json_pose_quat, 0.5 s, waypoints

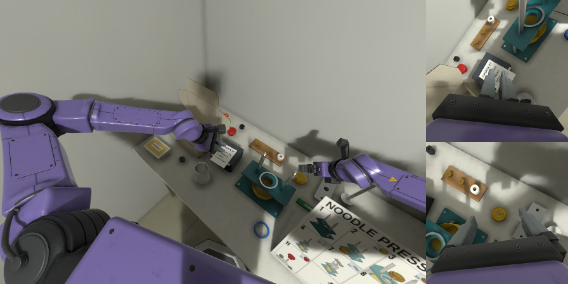R 542 -254 130, 48 15 -87, 30 -95 0, 92. L 486 117 180, 36 -50 -79, -93 -9 -37, 15. Base. Camera 121 25 694, 58 20 -79, 33 -94 0
{"right": {"position": [0.542, -0.254, 0.130], "rotation": [0.040, -0.955, -0.145, -0.255], "gripper": 0.092}, "left": {"position": [0.486, 0.117, 0.180], "rotation": [0.048, 0.667, -0.671, 0.321], "gripper": 0.015}, "base": [0.000, 0.000, 0.000]}

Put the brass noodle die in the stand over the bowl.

{"right": {"position": [0.552, -0.251, 0.065], "gripper": 0.074}}
